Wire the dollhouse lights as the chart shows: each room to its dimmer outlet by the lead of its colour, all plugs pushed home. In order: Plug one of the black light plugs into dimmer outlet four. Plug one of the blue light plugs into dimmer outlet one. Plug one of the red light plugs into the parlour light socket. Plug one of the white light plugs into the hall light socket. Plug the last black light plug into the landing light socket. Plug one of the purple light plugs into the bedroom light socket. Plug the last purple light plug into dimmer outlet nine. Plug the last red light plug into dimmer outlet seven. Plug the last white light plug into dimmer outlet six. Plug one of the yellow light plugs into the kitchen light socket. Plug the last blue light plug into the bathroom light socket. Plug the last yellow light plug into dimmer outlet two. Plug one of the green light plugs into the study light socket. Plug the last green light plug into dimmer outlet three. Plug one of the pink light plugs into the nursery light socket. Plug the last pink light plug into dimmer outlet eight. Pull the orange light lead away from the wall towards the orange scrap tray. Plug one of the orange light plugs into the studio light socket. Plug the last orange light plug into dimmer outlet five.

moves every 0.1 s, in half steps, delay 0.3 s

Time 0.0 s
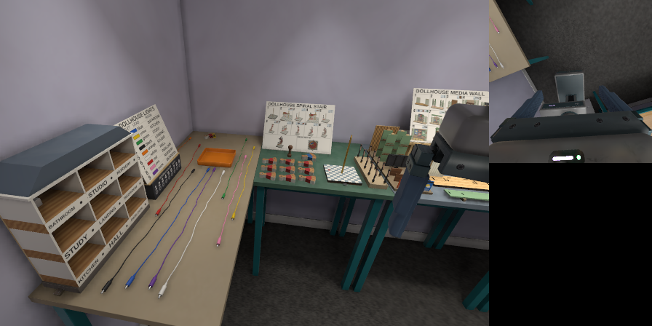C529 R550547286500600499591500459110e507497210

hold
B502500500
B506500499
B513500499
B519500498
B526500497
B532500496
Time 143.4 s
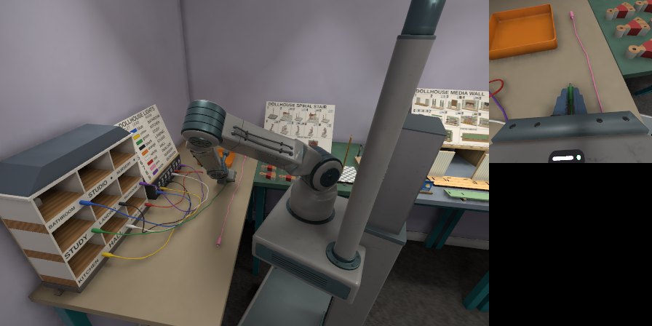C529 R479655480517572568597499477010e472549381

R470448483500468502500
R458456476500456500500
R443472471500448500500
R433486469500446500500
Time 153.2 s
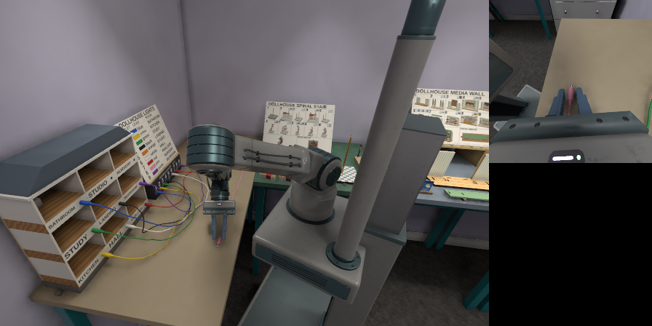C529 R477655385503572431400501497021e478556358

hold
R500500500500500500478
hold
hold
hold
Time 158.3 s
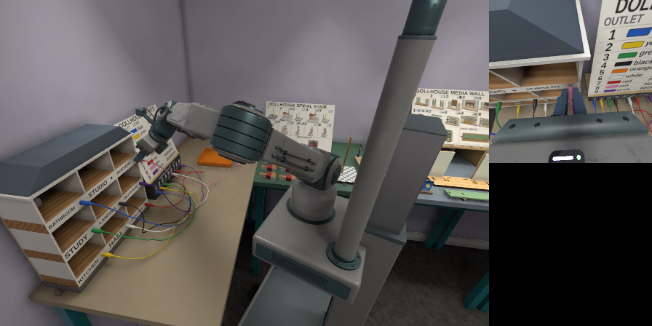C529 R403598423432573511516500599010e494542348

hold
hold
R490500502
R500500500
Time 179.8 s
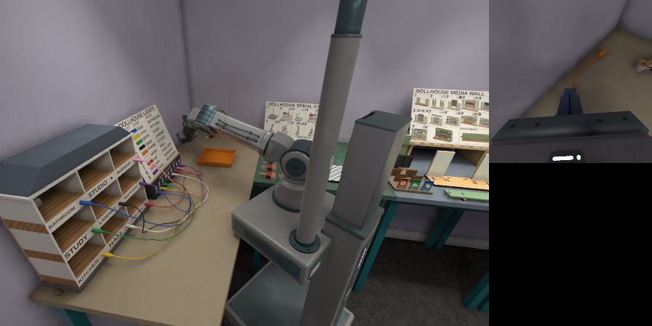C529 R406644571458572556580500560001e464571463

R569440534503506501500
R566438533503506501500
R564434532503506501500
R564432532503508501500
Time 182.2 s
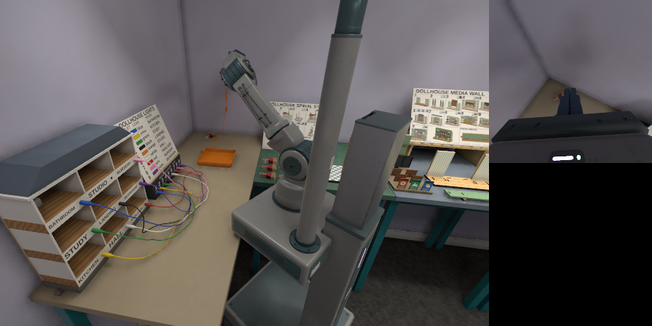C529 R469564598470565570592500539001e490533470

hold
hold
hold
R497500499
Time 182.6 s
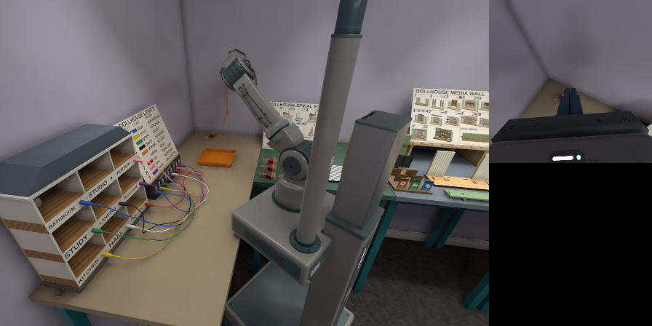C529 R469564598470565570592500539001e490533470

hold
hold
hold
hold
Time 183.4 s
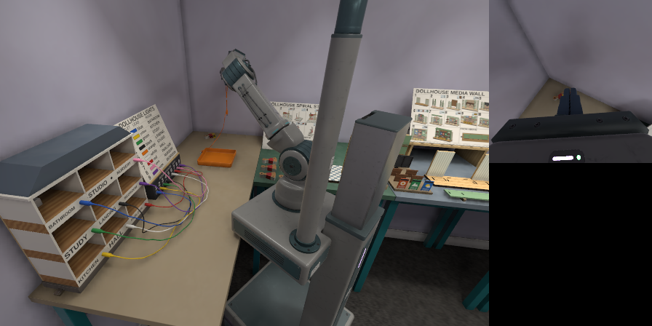C529 R469564598470565570592500539001e490533469

hold
hold
hold
hold
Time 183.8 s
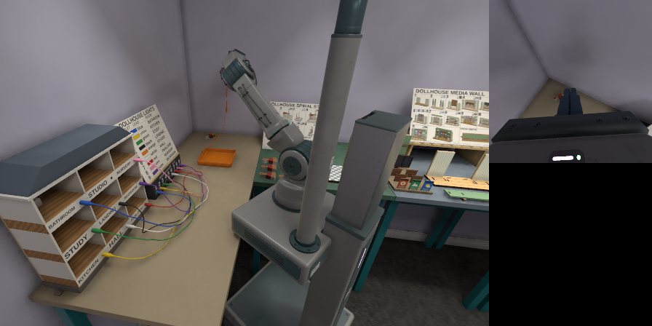C529 R469564598470565570592500539001e490533470

hold
hold
hold
hold
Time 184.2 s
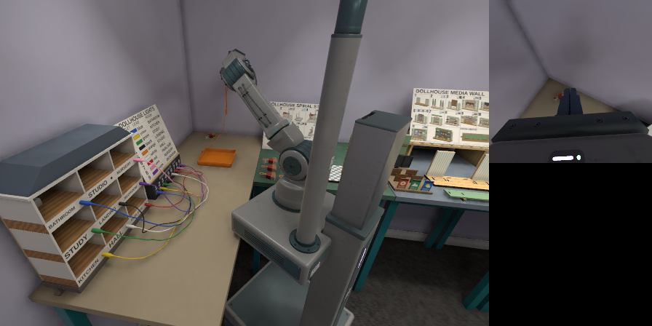C529 R469564598470565570592500539001e490533470

hold
hold
hold
hold
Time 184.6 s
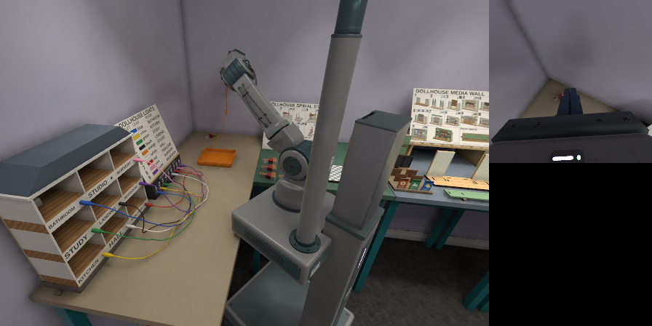C529 R469564598470565570592500539001e490533470

hold
hold
hold
hold
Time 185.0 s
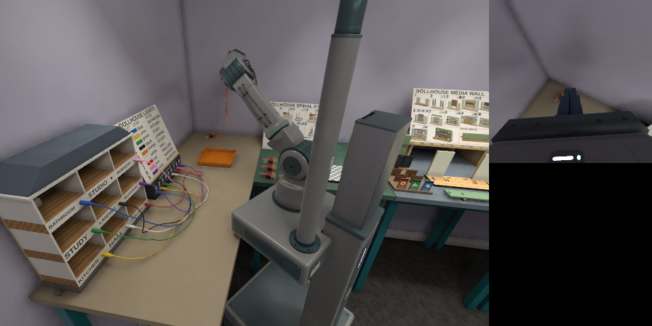C529 R469564598470565570592500539001e490533470

hold
hold
hold
R508500507
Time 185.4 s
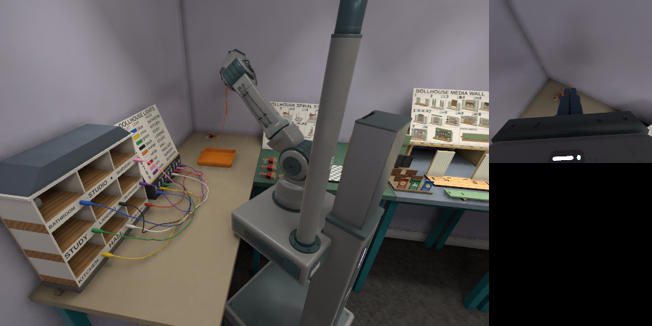C529 R469564598470565570592500539001e490533470

R517498517500502500500
R530498532499504498500
R538496544497506499500
R548496551497506499500
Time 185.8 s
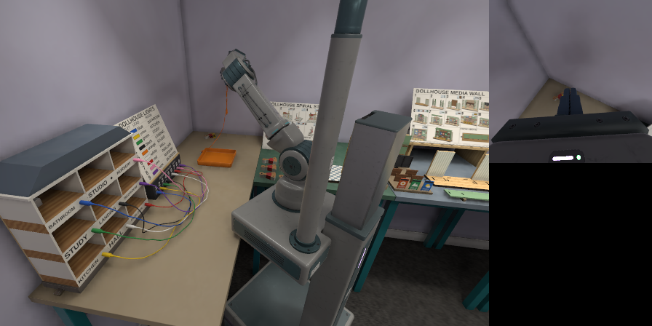C529 R470564600471565570592500538001e491534471

R554494545497506499500
R558490524497506499500
R562488500497508499500
R569484477497508499500
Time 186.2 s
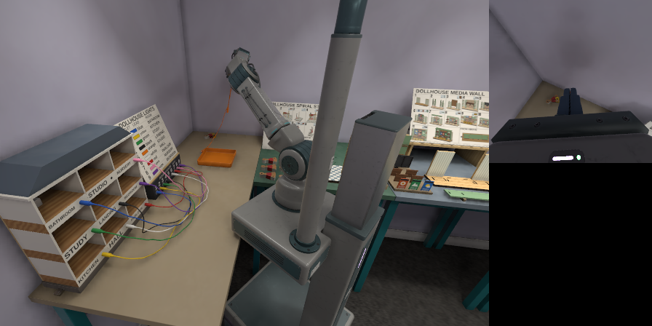C529 R479564609474567570594500535001e497539481

R570484461497508499500
R571484454497508499500
R568490453497508499500
R560502450495508498500
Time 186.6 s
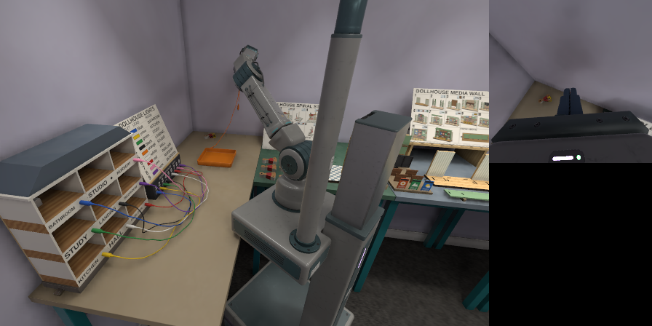C529 R492561606478568570596500530001e499534478

R547518445495508498500
R529538440496508500500e489464443
R516554435496508500500
R508564432495508498500
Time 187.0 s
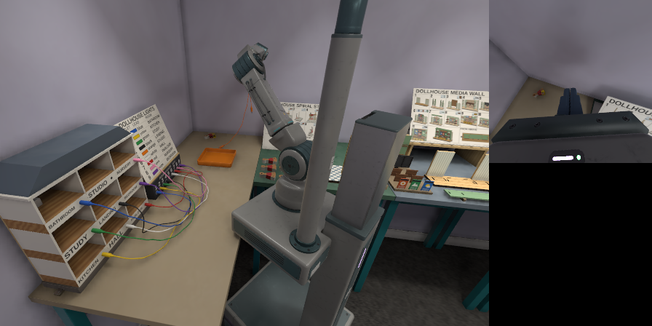C529 R505561596483570569597500524001e499526469

R508568432495510498500
R507568430495510498500
R508568432496510500500
R506568433496508500500
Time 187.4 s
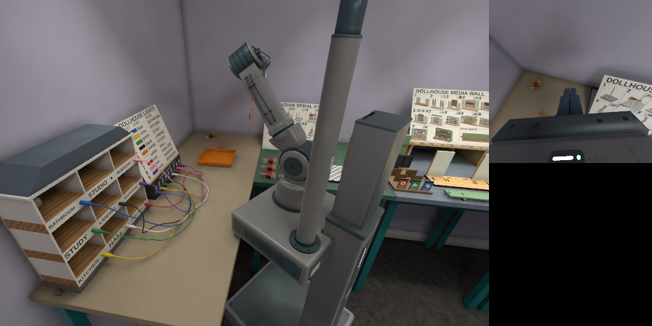C529 R507573582487572568598500519001e496520457

R503570435496508500500
R499570436495508498500
R495572438495508498500
R494574439496510500500
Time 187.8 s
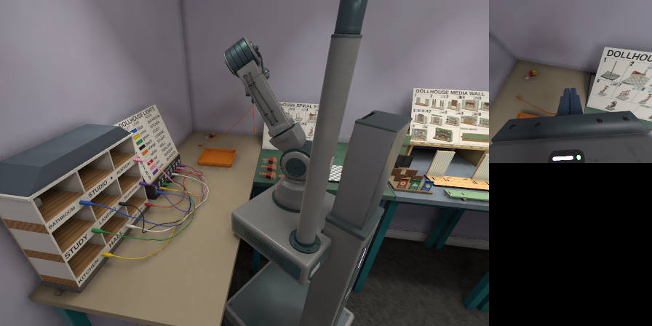C529 R509589567492574567599500512001e494517448

R494576439496510500500e503490479
R494576439496508500500e506490484
R492574440496508500500e507494490
R494574441496508500500e497500493
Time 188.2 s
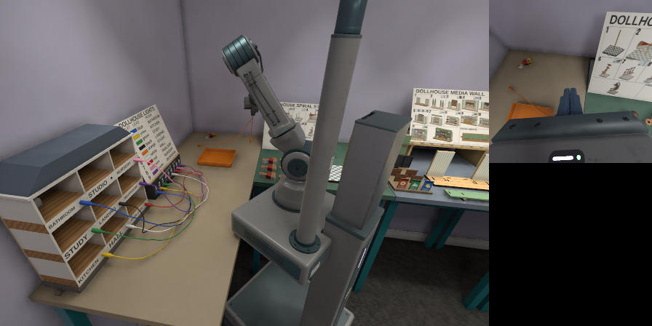C529 R508602556496576565600500506000e493515443

R493576442496508500500e474514492
R493576442496508500500e446534488
R490576441496508500500e427550481
R491572442496508500500e424556478
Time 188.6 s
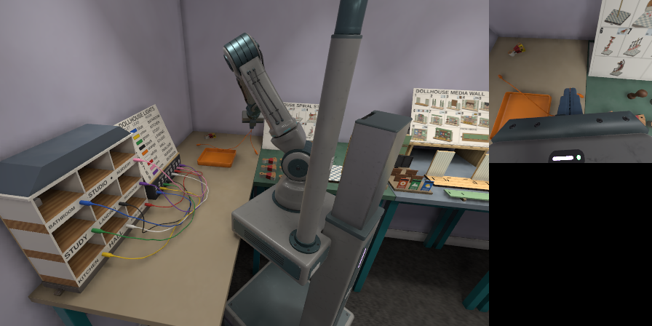C529 R506616544499577563600500501000e492515441

R493568446496508500500e430558478
R492566449496508500500e437558479
R490566450496508500500
R491564451496508502500
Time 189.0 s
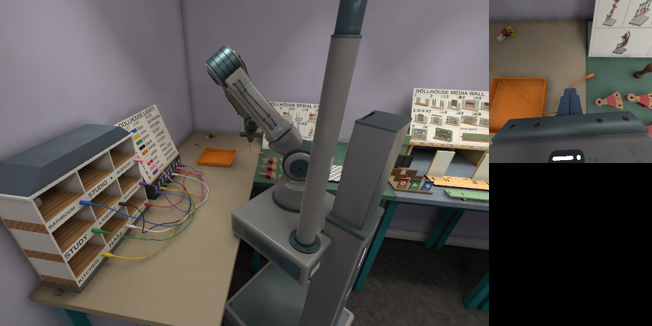C529 R505631532503579561600500495000e477526436

R489564452496506502500
R490558456497506499500
R491552462497504499500e462554476
R493542470
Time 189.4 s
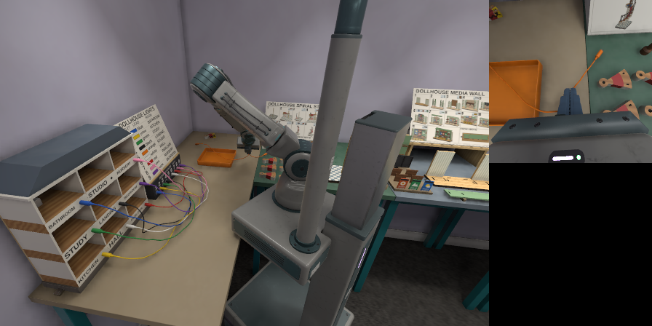C529 R503644523506581559600500490000e467537432

R493532477
R495522485
R498514490500500500522
hold
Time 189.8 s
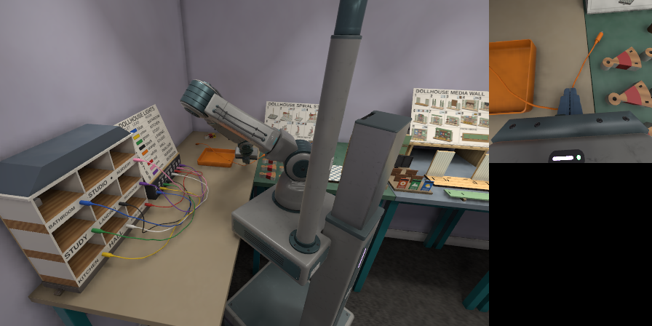C529 R502653516508581558599499488000e460547428

hold
R500500500
hold
hold
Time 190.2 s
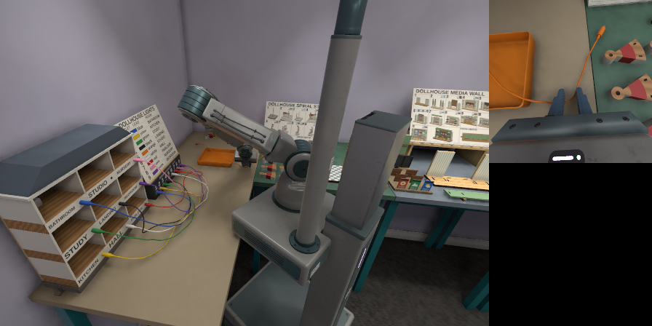C529 R501655515508581558599499488022e459549427

hold
hold
hold
hold
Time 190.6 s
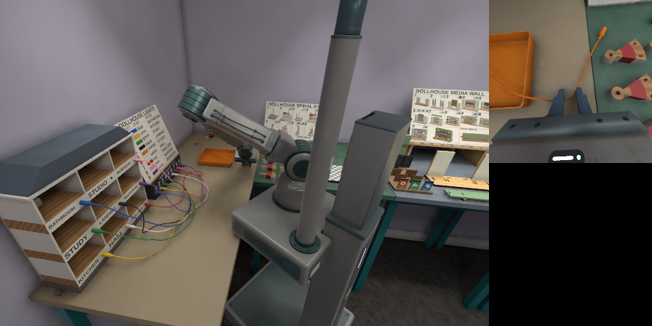C529 R501655515508581558599499488022e459549427

hold
hold
hold
hold
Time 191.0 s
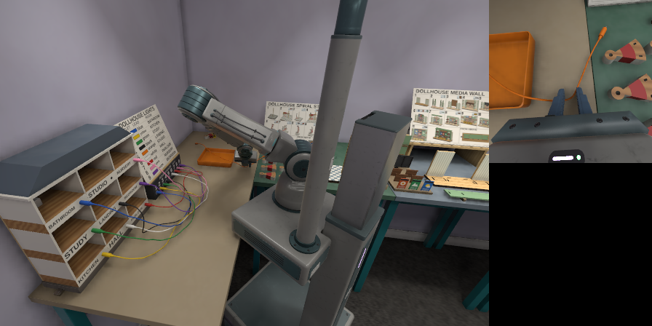C529 R501655515508581558599499488022e459549427

hold
hold
hold
hold
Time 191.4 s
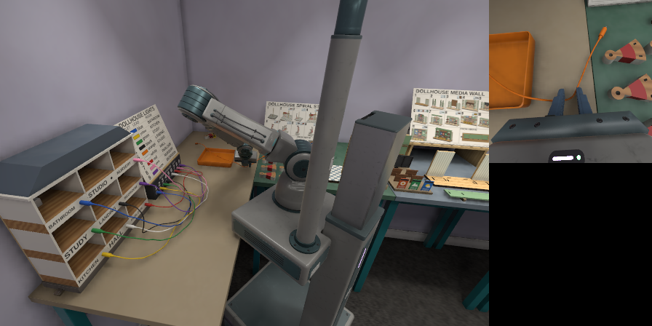C529 R501655515508581558599499488022e459549427

hold
hold
hold
hold
hold
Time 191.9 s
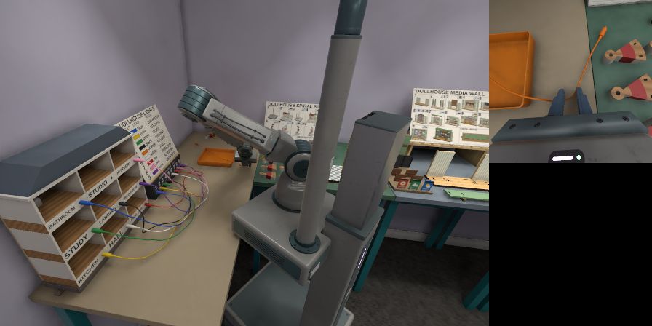C529 R501655515508581558599499488022e459549427

hold
hold
R500498500
R500490500
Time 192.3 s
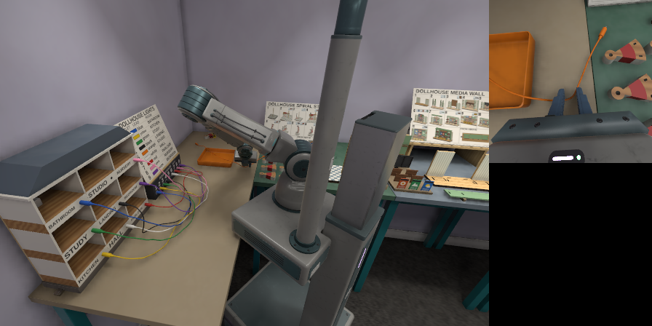C529 R501655515508581558599499488022e459549427

R501480502500500500497
R497462504
R489450510500496500500e535440495
R468446526503490501500e537440498
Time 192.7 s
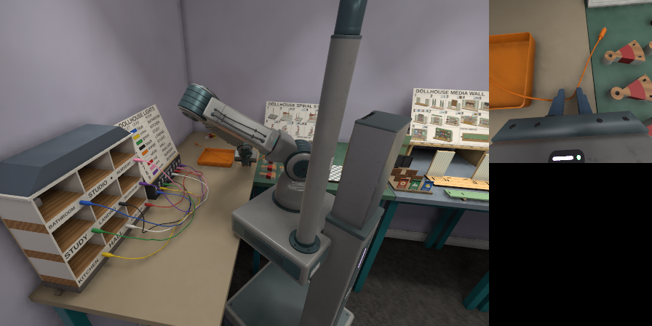C529 R501653515508581558599499488019e460547426

R449450542503484501500e535450508
R430456557503480501500e533458520
R420462566504476500500
R416470570504474500500
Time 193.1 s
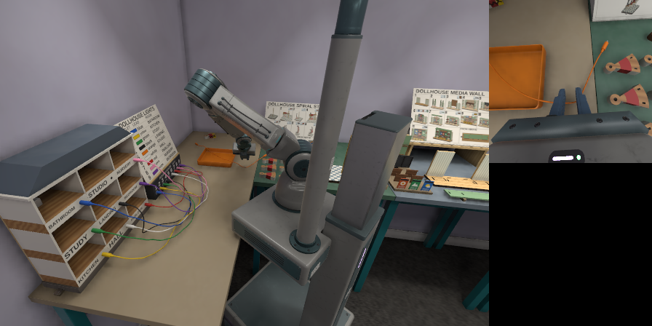C529 R495643519504580559600500494019e467535427

R414476571504474500500
R415484573504474500500e510504544
R413492574505474502500e500520547
R413498574505474502500e497526550
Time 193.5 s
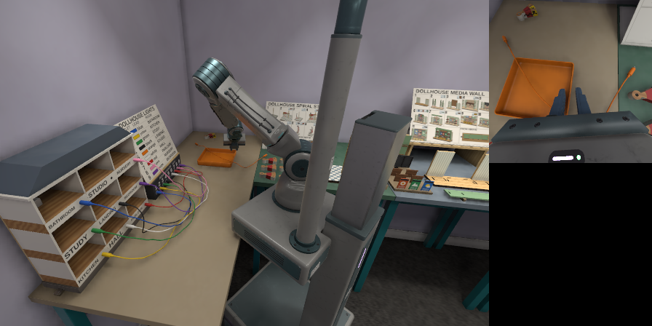C529 R479637533493579561599500511019e473530434

R413498574505474502500e499526555
R413500574504474503500e498532556
R411500575504474503500e496538557
R413506574504474503500e494548558
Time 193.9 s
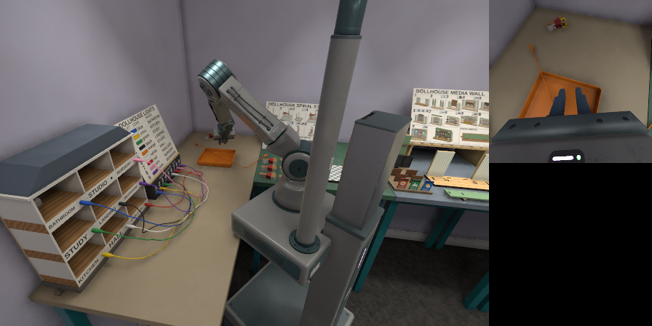C529 R461636548482577561596499529019e473534444

R415512573504474503500e492556559
R417522572505474502500
R418530569505474502500
R420536566504476503500
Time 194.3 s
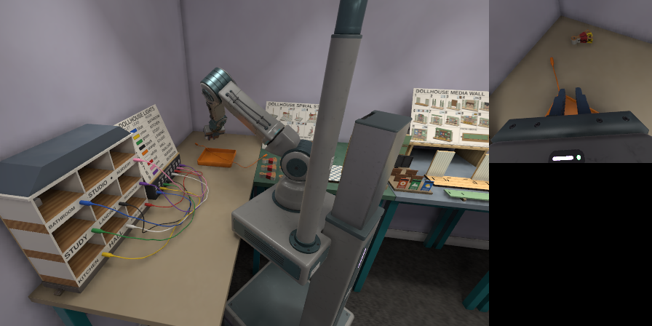C529 R443637562470575559589500546019e472543456

R427534561502478504500
R445528548502482504500
R463518530503486501500
R483510515
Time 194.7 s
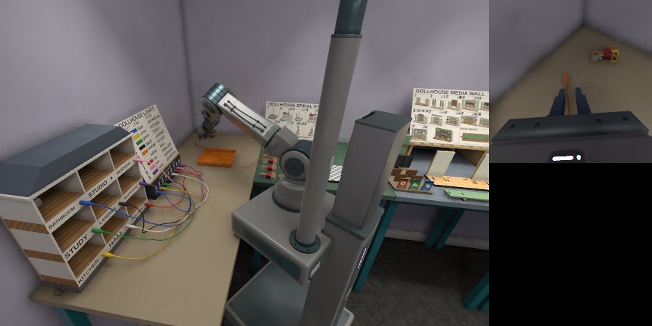C529 R427643576460573555580500560019e471559469

R493504503501498502500
hold
R500498500
hold
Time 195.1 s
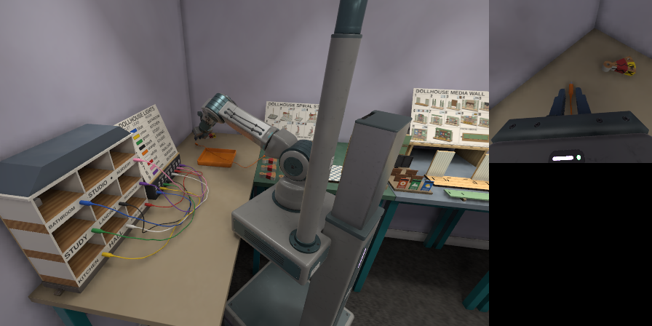C529 R423646580456573553576500564019e472565473

hold
R496508506
R489518514
R483532521500502500500
R480540523
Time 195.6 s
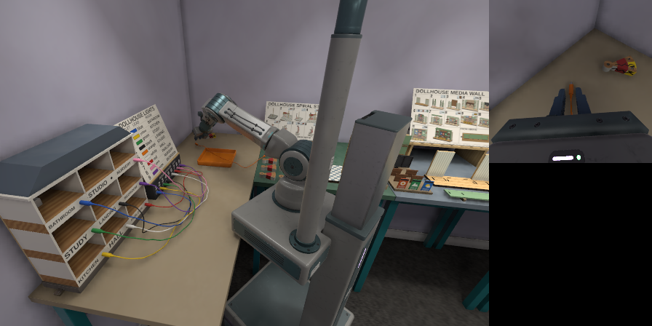C529 R422645580455572553577500564019e472566474

R485540516
R493536508
R499524503
R500514500
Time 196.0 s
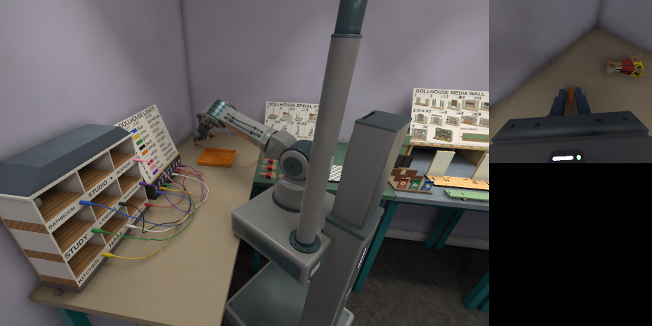C529 R419652584456572553577500564019e472576477

hold
hold
R500500500
R500500500500500500481
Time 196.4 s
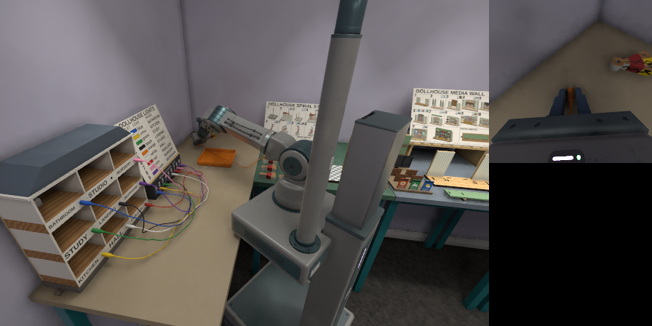C529 R419657585456572553577500564019e473578478

hold
hold
hold
hold
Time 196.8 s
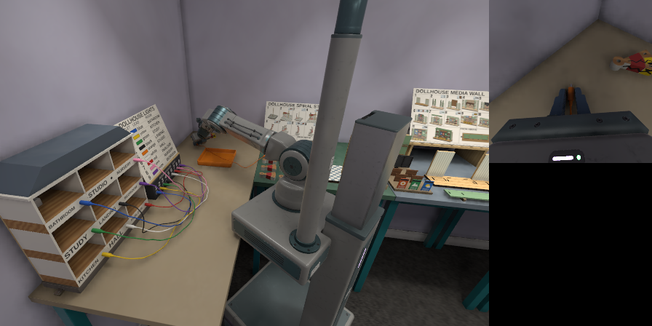C529 R419657585456572553577500564011e473579478

hold
Re492510493
Re483522483
Re477534480
Re478538482
